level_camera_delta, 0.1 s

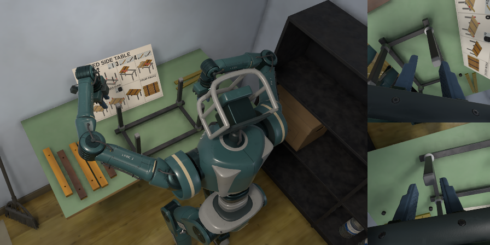R 173 1150 960, 0 100 0, -84 0 -54, 36. L -262 1125 907, 22 96 14, 4 -16 99, 36. Base. Camera 1416, 6 81 59, 100 -7 0

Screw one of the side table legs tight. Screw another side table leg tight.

R500500501 L531505524482454512500
